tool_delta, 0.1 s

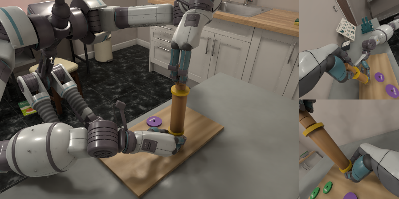R 91 527 589, 48 46 74, 84 0 -54, 11, tips 21 37 153, 24 80 155, 9 56 79. L 95 301 595, 1 100 1, 32 -1 95, 19, tips 21 -38 153, 34 -77 154, 8 -78 154. Camera 1411, 1 55 84, 100 -2 0

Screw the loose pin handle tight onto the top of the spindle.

R499500500500500500489t504529490i505469488m500500500 L499500501501500540485t502472490i498514495m500515494
